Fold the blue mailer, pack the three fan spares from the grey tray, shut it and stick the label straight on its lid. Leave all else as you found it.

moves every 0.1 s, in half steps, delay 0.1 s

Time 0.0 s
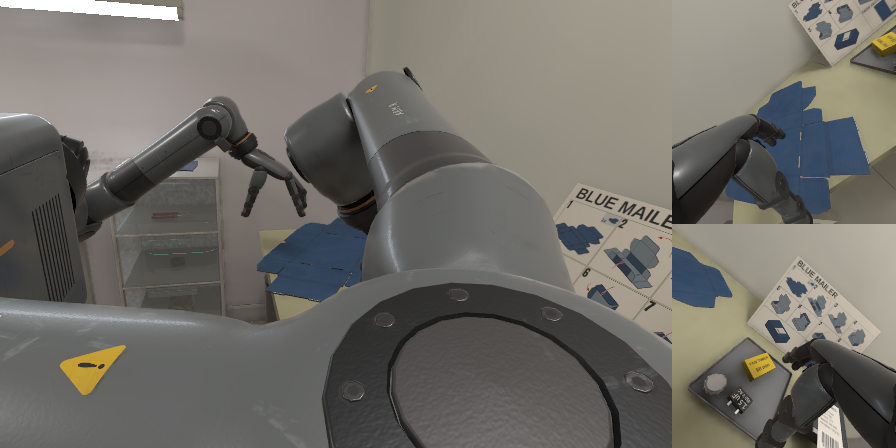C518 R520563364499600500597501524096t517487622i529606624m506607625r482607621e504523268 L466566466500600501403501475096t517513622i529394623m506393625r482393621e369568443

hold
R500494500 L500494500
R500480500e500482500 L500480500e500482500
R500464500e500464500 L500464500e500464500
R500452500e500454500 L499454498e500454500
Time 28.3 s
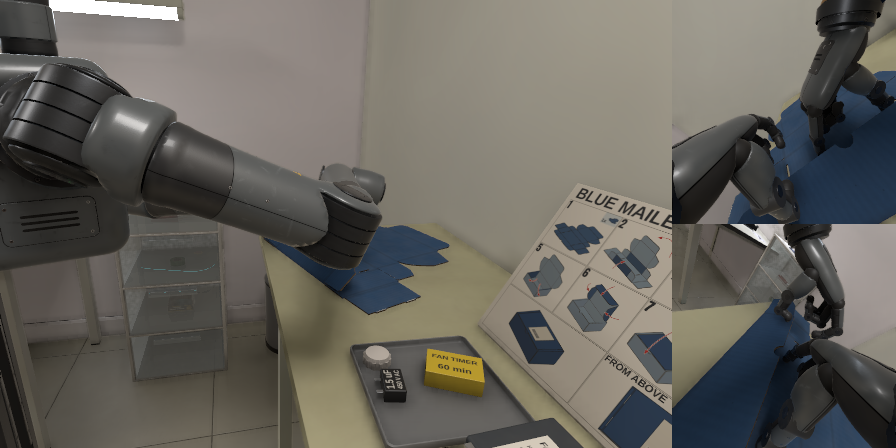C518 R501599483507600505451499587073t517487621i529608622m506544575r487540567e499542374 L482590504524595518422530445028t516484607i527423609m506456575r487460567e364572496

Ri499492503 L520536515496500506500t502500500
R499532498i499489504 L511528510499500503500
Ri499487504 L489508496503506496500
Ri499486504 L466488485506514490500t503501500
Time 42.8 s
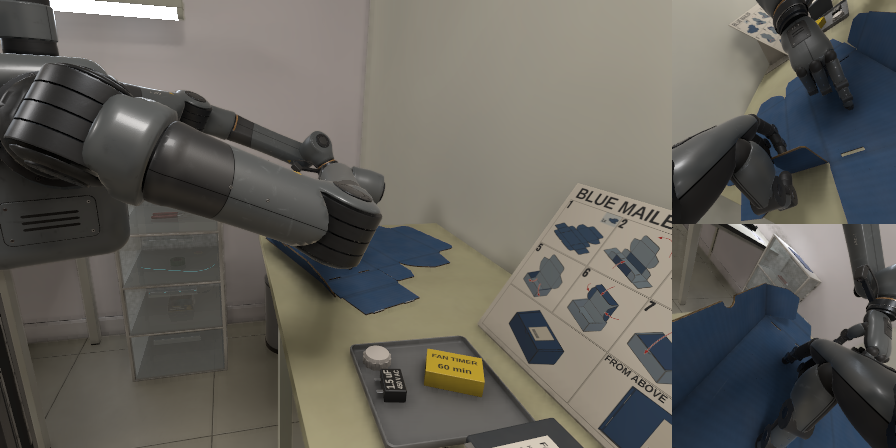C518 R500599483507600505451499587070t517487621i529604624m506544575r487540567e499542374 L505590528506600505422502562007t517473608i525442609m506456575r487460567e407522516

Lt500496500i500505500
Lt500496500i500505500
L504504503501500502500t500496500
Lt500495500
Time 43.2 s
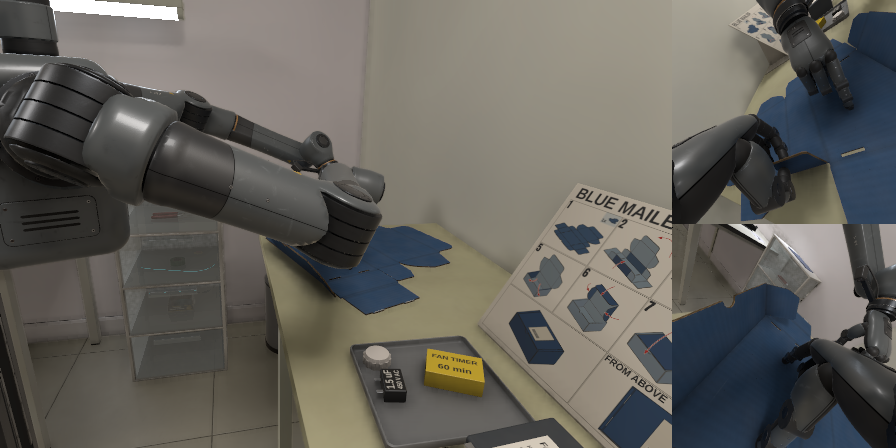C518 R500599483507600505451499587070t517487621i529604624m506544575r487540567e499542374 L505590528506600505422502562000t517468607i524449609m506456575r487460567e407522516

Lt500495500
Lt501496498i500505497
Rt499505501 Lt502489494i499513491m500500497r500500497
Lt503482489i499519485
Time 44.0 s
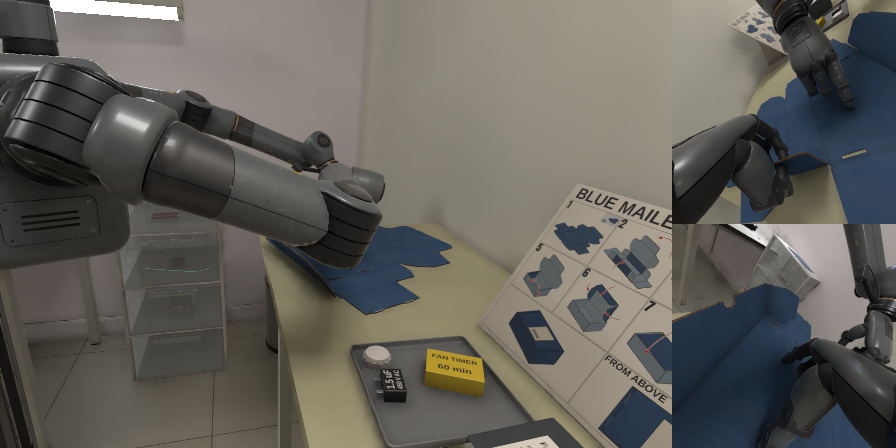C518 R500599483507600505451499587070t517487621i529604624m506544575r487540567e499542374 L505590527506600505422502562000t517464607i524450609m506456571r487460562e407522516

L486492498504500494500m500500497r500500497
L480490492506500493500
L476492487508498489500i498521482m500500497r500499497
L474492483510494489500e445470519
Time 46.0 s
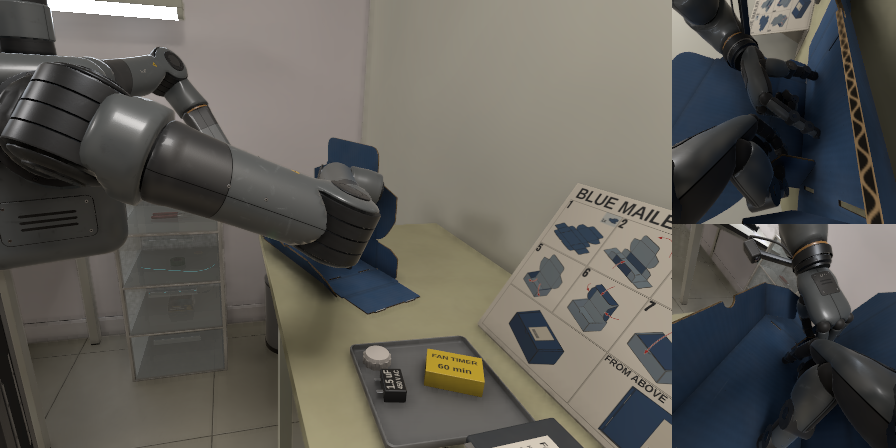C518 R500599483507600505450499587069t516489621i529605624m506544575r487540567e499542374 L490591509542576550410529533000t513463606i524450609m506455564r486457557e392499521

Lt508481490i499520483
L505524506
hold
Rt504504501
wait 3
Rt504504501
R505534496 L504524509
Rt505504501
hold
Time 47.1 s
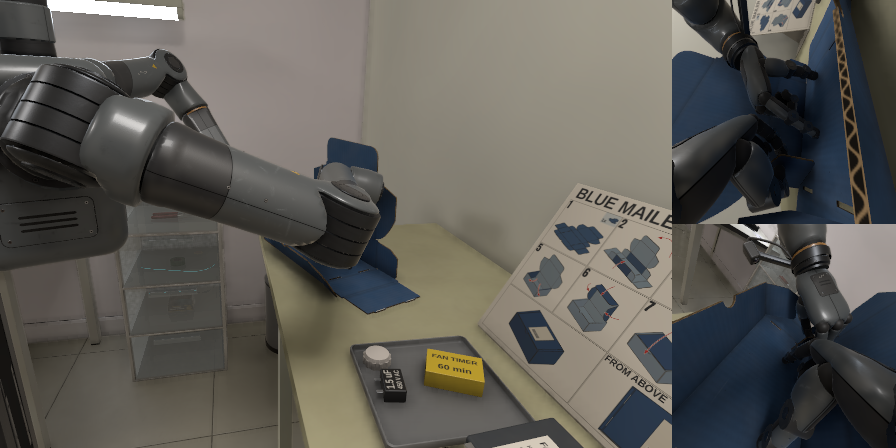C518 R500599483507600505450499587070t516488621i529605624m506544575r487540567e499542374 L490591509543576549410530532000t513463605i524450609m506455564r486457557e392500521

hold
hold
hold
hold
hold
Rt506504501
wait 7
R502504495t502513504i499486503
R500476491494504501500t500516501i498485502
R506456484498510501500t498517493i499487498
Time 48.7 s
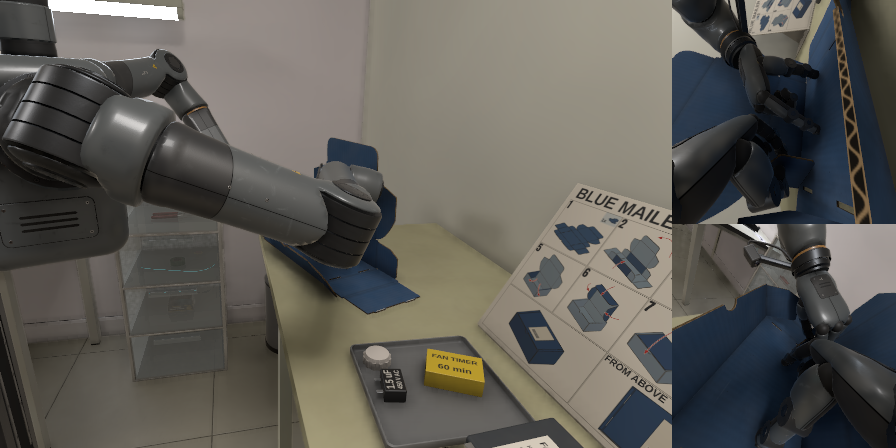C518 R499598482507600504450500587058t520495624i528596626m506544575r487540567e499542374 L490591509543576549410530532000t513463605i524450609m506455564r486457557e391500521

R514450473502516504500i500494494
R528462451503522507500t499510486i499493489
R539474433504530509500t499503493i499491486e509488412
R544482424507534510500t500504493i500497493e504486401
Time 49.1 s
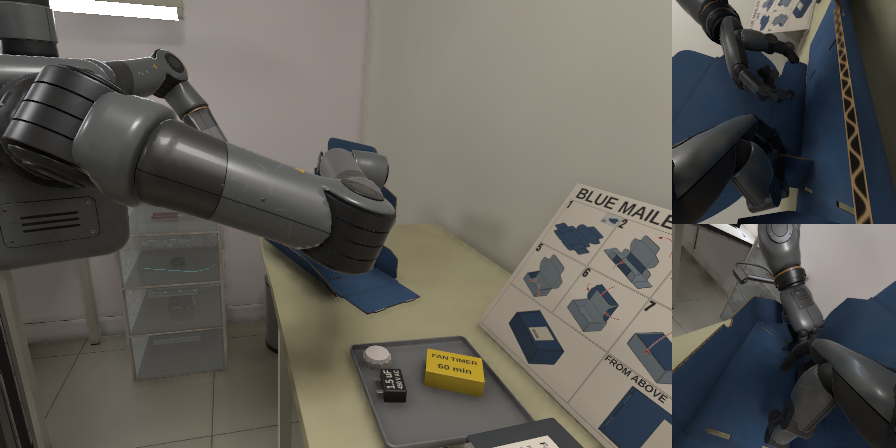C518 R503588473504600505463497593035t517512613i527583618m506544575r487540567e502539364 L490591509543576549410530532000t513463605i524450609m506455564r486457557e391500521

R549484421508534512500t500502497i500497494e495488396
R548486424508534512500t500509498i499493499m500500499r500500499
R546486429506536513500t500501499i500498497m500500501r500500501
R545490441506534513500t500504499i500496499m500500499r500500499
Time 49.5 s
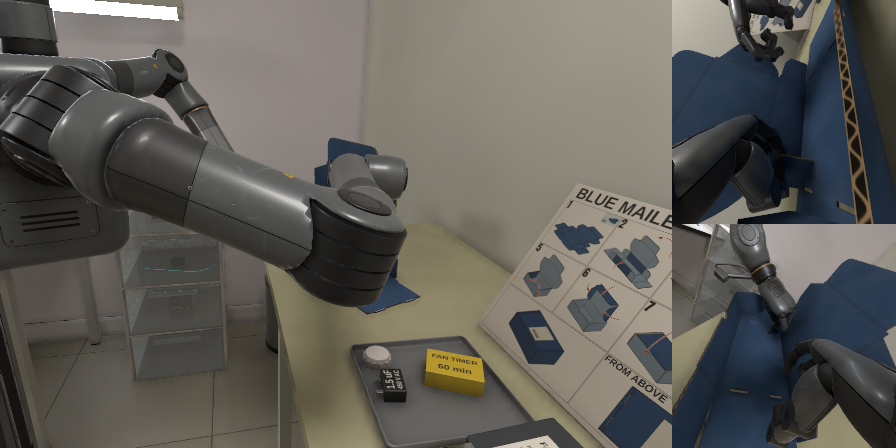C518 R512583456499599511490489599026t517518608i527575610m506544574r487540566e501536342 L490591509543576549410529532000t513463605i524450609m506455564r486457557e391500521

R546496452506534513500t500497500i500503499m500500501r500500501
R543502469507536510500
R542504482507536510500t500497500
R542508491505534511500
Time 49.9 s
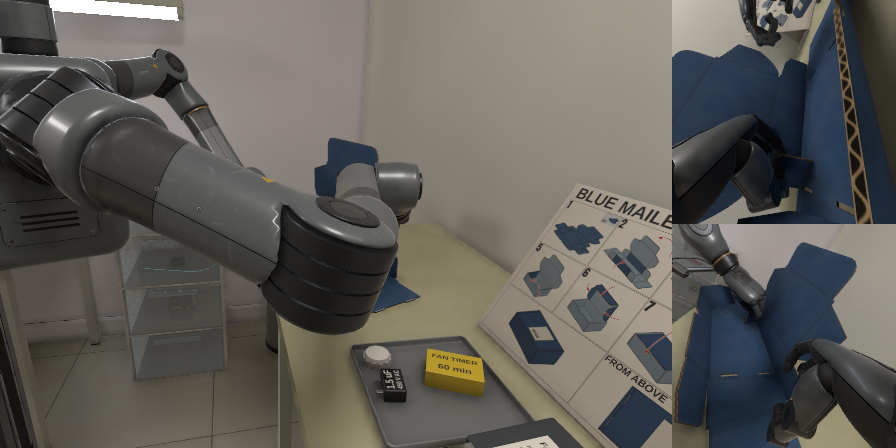C518 R520581446494598518517483597028t517516608i527577609m506544575r487540567e497535329 L490591509543576549410530532000t513463605i524450609m506455564r486457557e391500521

R542510495505536511500
R538514500507536510500
R533516504507534510500
R527524514508534512500
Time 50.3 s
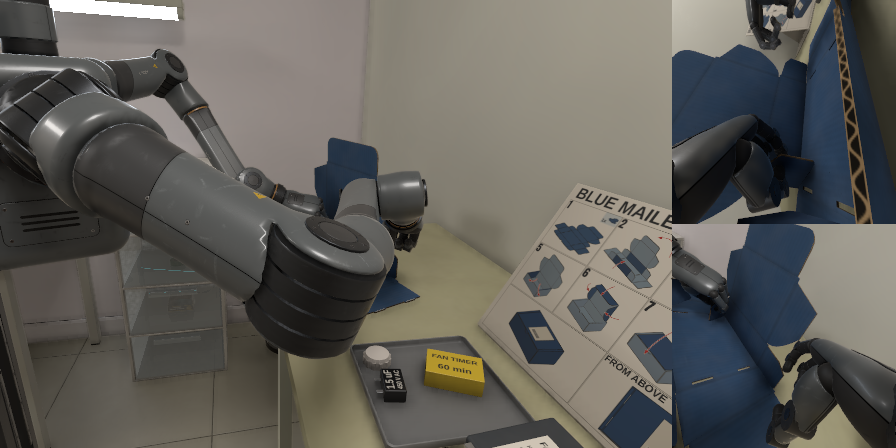C518 R528583445492597525544481588029t517515608i527578609m506544575r487540567e495538326 L490591509543576549410530532000t513463605i524450609m506455564r486457557e391500521

R519532526506536513500
R511538537506536513500
R509540542505536511500
R505544544505536511500
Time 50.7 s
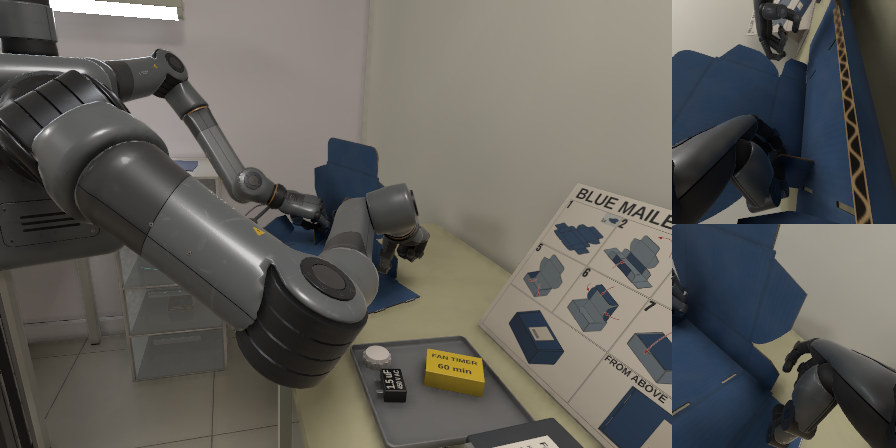C518 R531589451491594532567482572029t517515608i527578609m506544575r487540567e492549331 L490591509543576549410530532000t513463605i524450609m506455564r486457557e391500521

R505542542507532510500
R502530528503520507500
hold
R504504505500502500500
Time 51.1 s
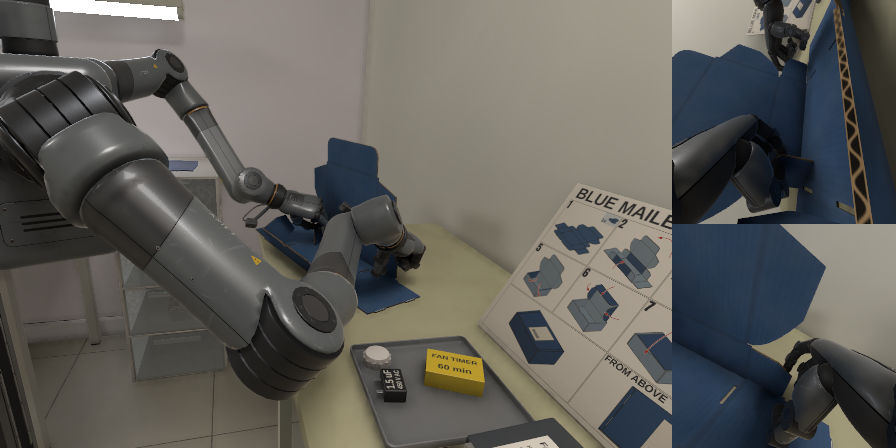C518 R531595457491593536580485558029t517515608i527578609m506544575r487540567e488560340 L490591509543576549410530532000t513463605i524450609m506455564r486457557e391500521

hold
hold
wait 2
R504506505
R505510506
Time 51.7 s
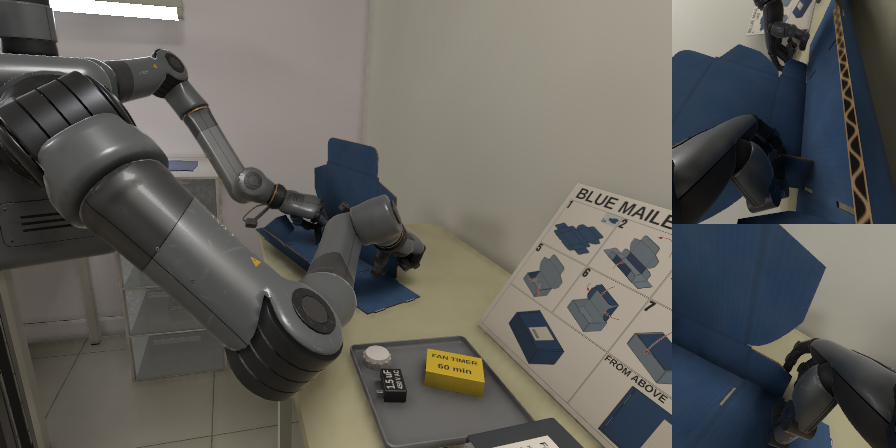C518 R531595457492593537580484557029t517515608i527578609m506544575r487540567e487560340 L490591509543576549410530532000t513463605i524450609m506455564r486457557e391500521

hold
hold
R506504504
hold
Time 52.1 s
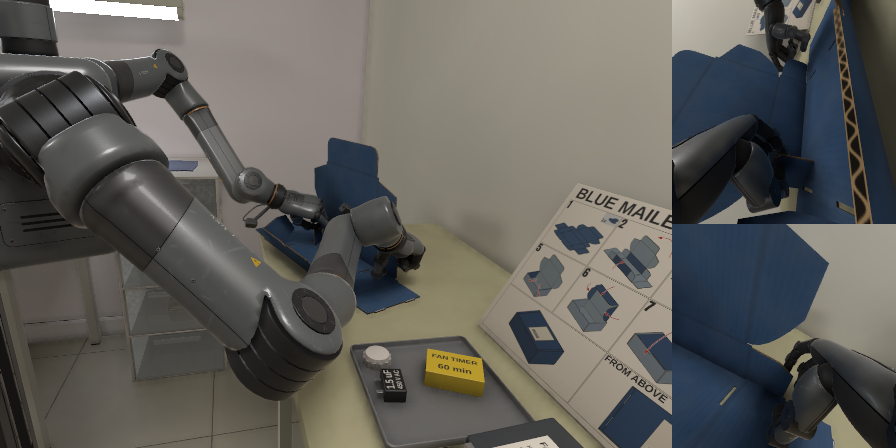C518 R531595458492593537580484557029t517515608i527578609m506544575r487540567e487561340 L490591509543576549410530532000t513463605i524450609m506455564r486457557e391500521

hold
R497512504
R490518502 L502522508e501516502
R477518493 Le499516503
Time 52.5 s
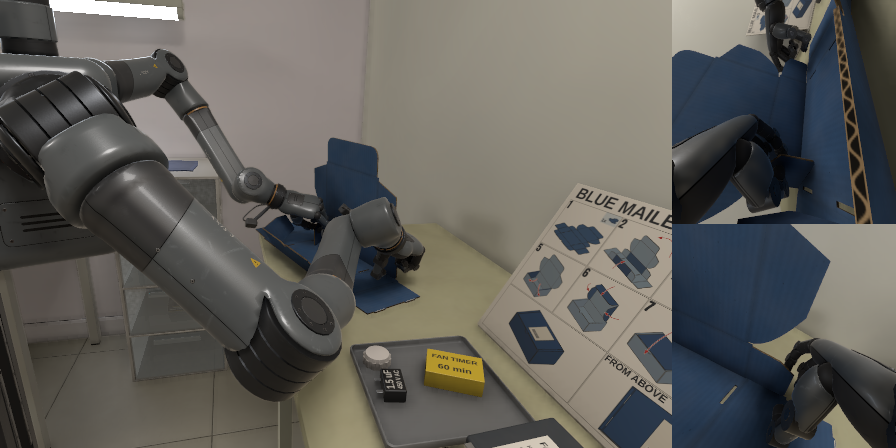C518 R531596458492593537580484557029t517515608i527578609m506544575r487540567e487561340 L490591509543576549410529532000t513463605i524450609m506455564r486457557e391500521

R465510483
R457506480
R454506487
R451506499
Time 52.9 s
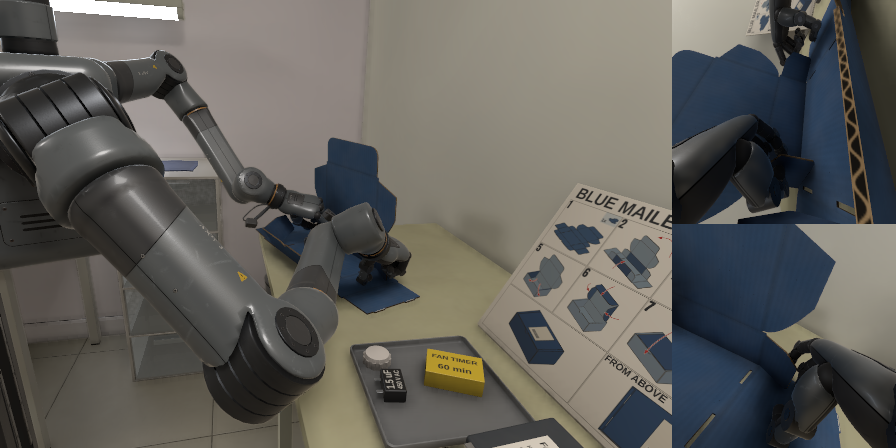C518 R522598454492593537581484557030t517515608i527579609m506544575r487540567e483563336 L490591509543576549410529533000t513463605i524450609m506455564r486457557e391500521

R451506512500498500500i500498499e489512496
R456506523500494500500
R462504531502490499500i500498500
R466504540503484496500
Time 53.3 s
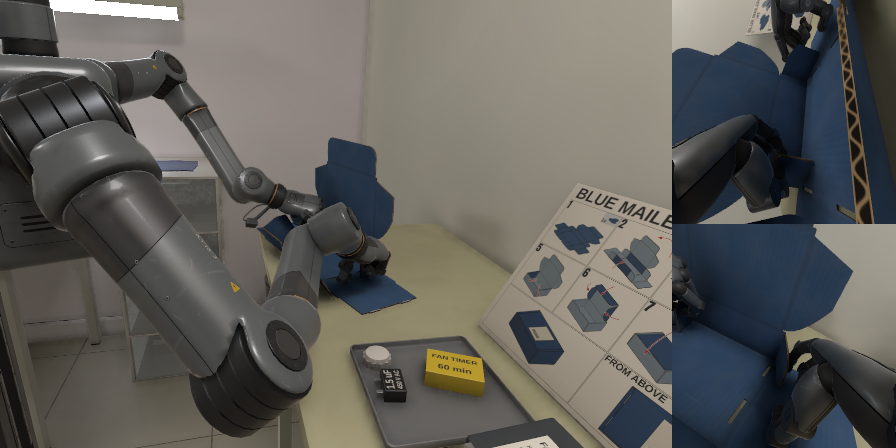C518 R512598456492593537579484559029t517515608i527577608m506544575r487540567e480566334 L491591510543576549410529532000t513463605i524450609m506455564r486457557e391501521

R476504547504478494500
R486504551504474494500
R492504557504472494500i500503501
R505504553504472494500i500503501
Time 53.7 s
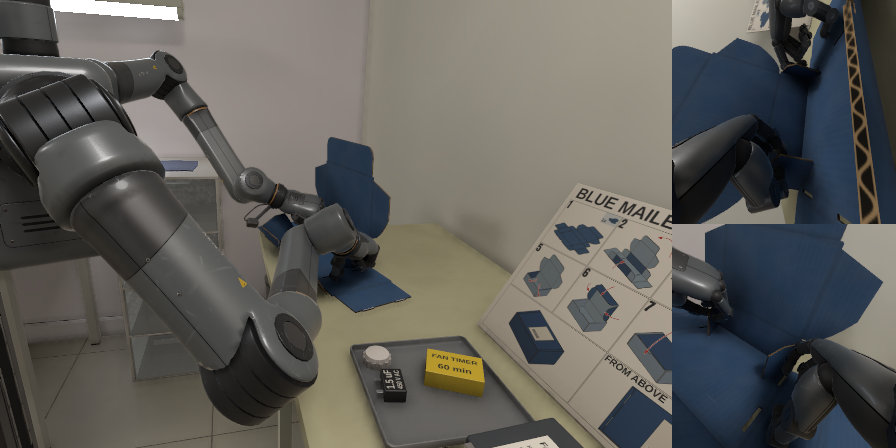C518 R508598464490592539569478569028t517515608i527576609m506544575r487540567e481566338 L490591511542576550410530532000t512463605i524451609m506455564r486457557e390501521

R515504541504474494500
R516504525504482494500
R512502512i500502500 L499522494
R504500480498502501500 L499522494
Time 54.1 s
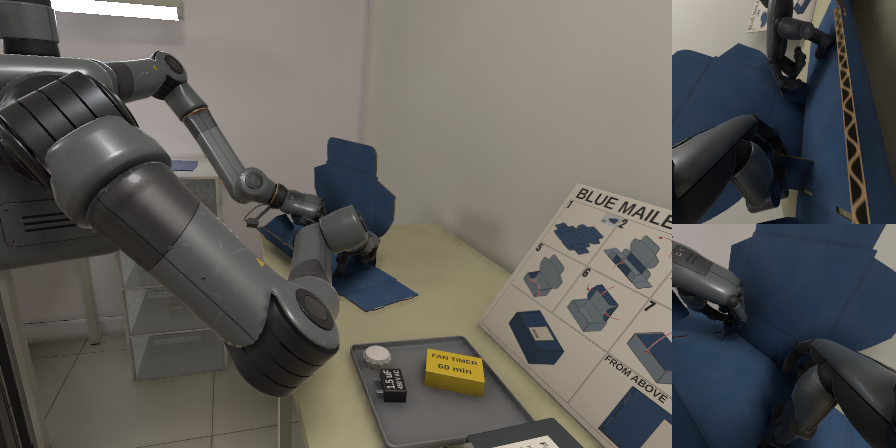C518 R509599471489591540556473578029t517515608i527577610m506544575r487540567e486563344 L491591511542576550410530531000t512463605i524450609m506455564r486457557e390501521

R503496445497508504500i500502499
R515484429498510505500 L499512494
R526468430497510504500e505464436 L499502494e490504502
R508462438500508491500i500499500 L500498496e488504503
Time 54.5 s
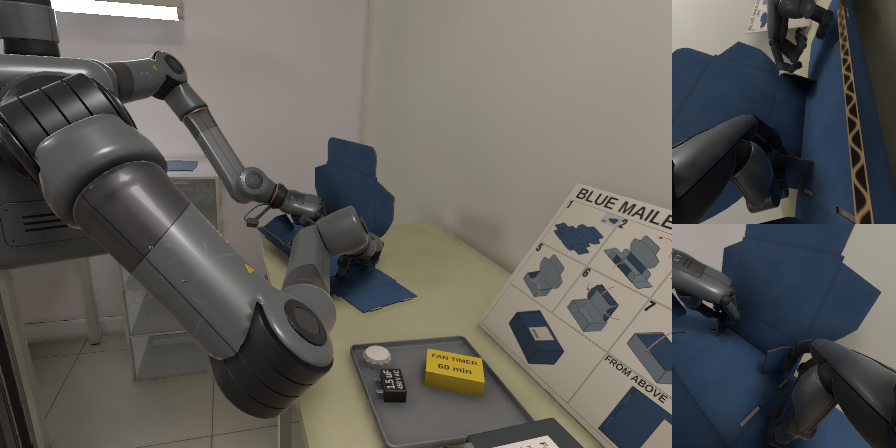C518 R511596460489591540561475575030t517515608i527579609m506544575r487540567e485561335 L491591510542576549410529532000t512463606i524451609m506455564r486457557e390501521

R473466448504504476500 L500498500e486510504
R453468452506502466500 L496506502e493512503
R450468451508502465500 L496514500e493518503
R453472452508504465500 L500518500
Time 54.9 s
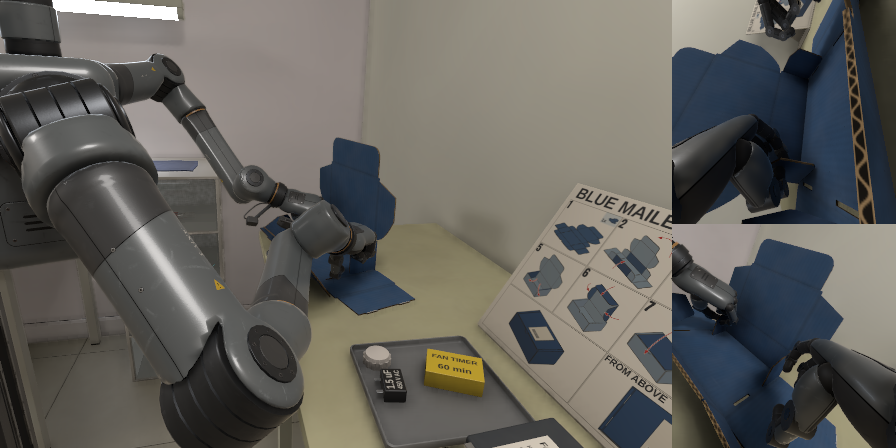C518 R506588448507590543558461572029t517515608i527578609m506544575r487540567e478560322 L490591510542576549410529532000t512463606i524451609m506455564r486457557e388502522

R454476455506504466500 L501522502
R458490467504502471500 L501522502
R463512478503502479500 L499522503
R471540494503502488500
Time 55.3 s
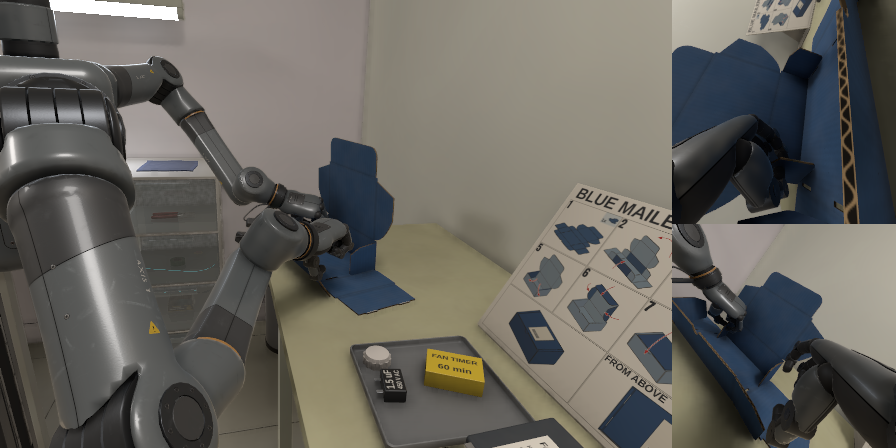C518 R497583439529584546549446568029t517515608i527578609m506544575r487540567e463565312 L491591510543576549410530532000t512463606i524451609m506455564r486457557e388504522

R477560508
R500550522500492500500
R525524530500482500500
R543498530500474500500
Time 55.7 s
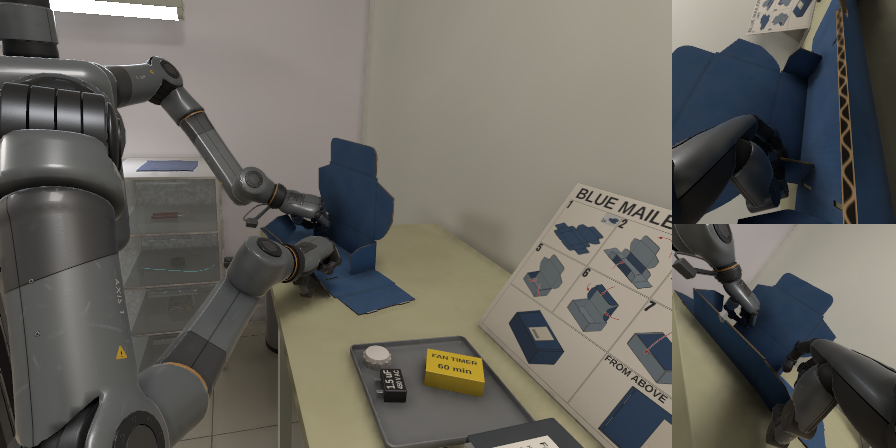C518 R494593441530582548544443569029t517515608i527578609m506544575r487540567e453571313 L490591510543576549410530532000t512463606i524451609m506455564r486457557e388504522

R546484531499468503500
R542478538499466503500
R538480544500464500500
R530482550500462500500
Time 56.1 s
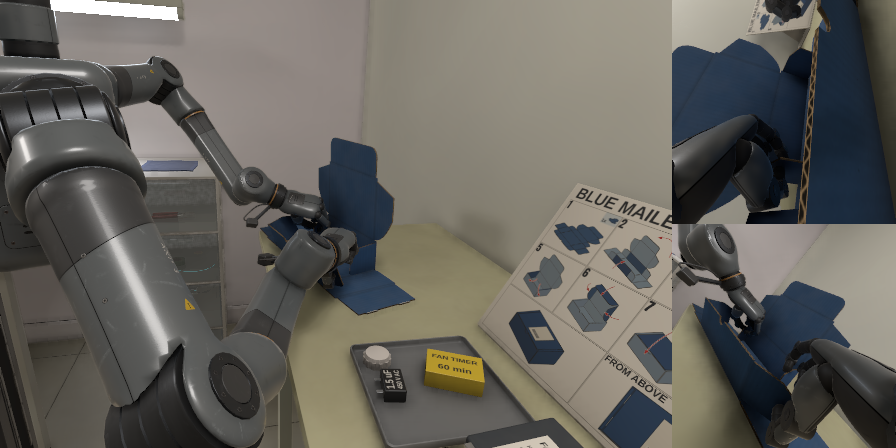C518 R502589449518582554527443578030t518515608i527578609m506544575r487540567e472561315 L491591510543576549410530532000t512463606i524451609m506455564r486457557e387504522

R520486550500464500500
R512492534501476502500
hold
Rt499501500
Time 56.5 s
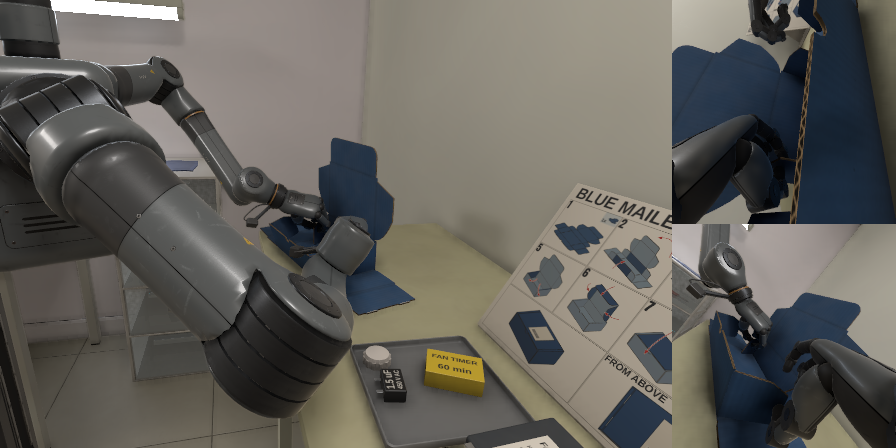C518 R505586457506582557509443581030t518515608i527578609m506544575r487540567e488549323 L491591510543576549410530532000t512463606i524451609m506455564r486457557e387504522

hold
hold
hold
R503502505
hold
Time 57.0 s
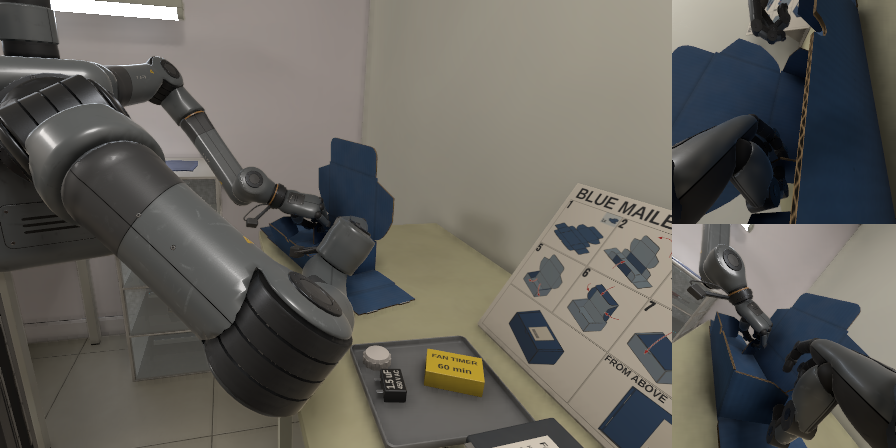C518 R504586456505582557510442581029t517515608i527578609m506544575r487540567e488549323 L491591510543576549410530532000t512463606i524451609m506455564r486457557e388504522

R502502504
hold
Rt501500499
hold
R501500511498494501500
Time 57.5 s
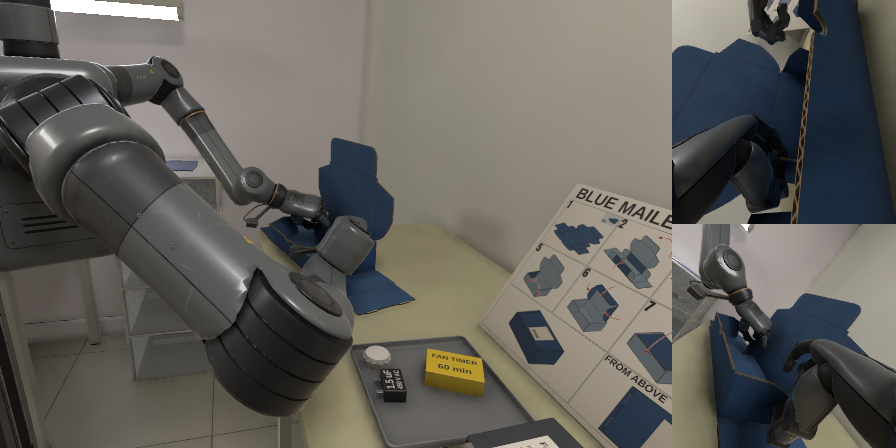C518 R504586457506582557510442581029t517515608i527578609m506544575r487540567e488549323 L491591510543576549410530532000t512463606i524451609m506455564r486457557e388504522

R492498530498480501500
R483494543500468500500
R474494543500464500500
R464498537498464501500t500499500
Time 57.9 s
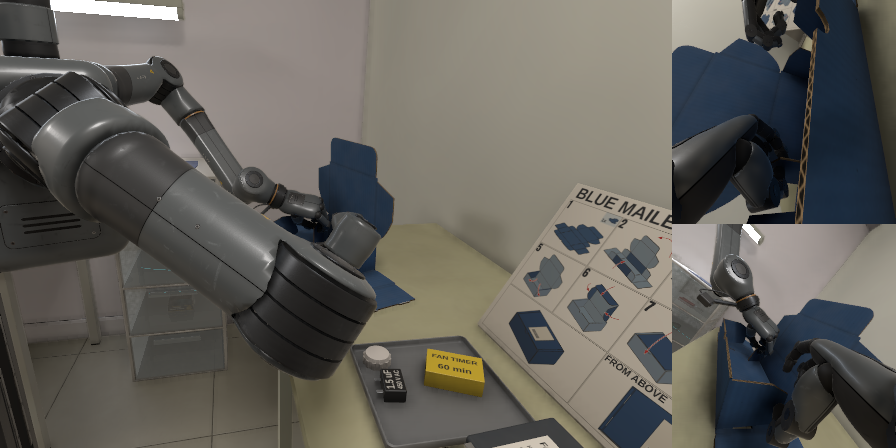C518 R502585462498582557499443582029t517516608i527578609m506544575r487540567e494543329 L491591510543576549410530532000t512463606i524451609m506455564r486457557e388504522

R456502530498466501500
R451504523500466500500e518480542
R449510513500468500500e513488536
R447516505498470501500e510490531
